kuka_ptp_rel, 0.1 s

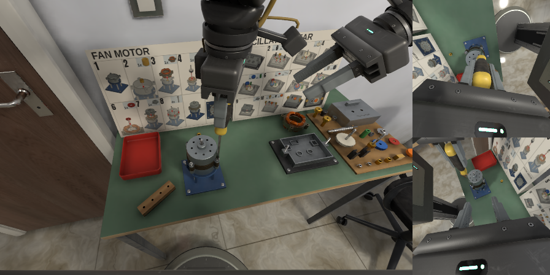R joints 130 59 -99 120 -49 44 91, 425 -196 316, 0 71 -71, 100 -1 0, 46. L joints 153 -4 -116 106 -37 51 -75, 373 -31 283, 0 0 -100, -96 28 0, 29. Torso joints 617. Base. Head 0 50. Camera 127 -1 509, 64 0 -77, 0 -100 0

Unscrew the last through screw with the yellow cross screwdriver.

R: PTP_REL {A1 -0.01, A2 -0.09, A3 -0.01, A4 -0.12, A5 -0.01, A6 0.03, A7 -0.02}
L: PTP_REL {A1 0.23, A2 -0.05, A3 -0.45, A4 0.09, A5 0.66, A6 0.08, A7 -12.71}
L: GRIP(0.4)
